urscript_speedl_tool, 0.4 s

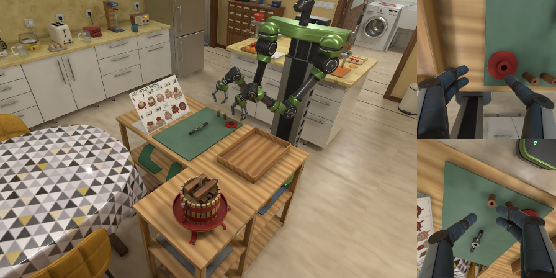R 102 950 1730, -15 98 -10, 96 12 -26, 33, tips 0 -26 145, 12 25 146, -12 24 146. L 227 970 1558, -7 100 -2, -71 -3 71, 64, tips 0 41 146, 12 -40 147, -12 -40 147. Base. Camera 1844, 1 60 80, 100 -2 0

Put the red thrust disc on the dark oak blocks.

speedl(in_tool([0.000, 0.000, 0.000, 0.00, 0.00, 0.00]), a=5) # right
rq_move(188) # right
set_thumb([0.000, 0.000, 0.000]) # right
set_index([0.000, 0.000, 0.000]) # right
set_middle([0.000, 0.000, 0.000]) # right
speedl(in_tool([-0.003, 0.093, 0.035, 0.06, -0.12, 0.03]), a=5) # left
rq_move(122) # left
set_thumb([0.000, 0.000, 0.000]) # left
set_index([0.000, 0.000, 0.000]) # left
set_middle([0.000, 0.000, 0.000]) # left
set_base([0.000, 0.000, 0.000])
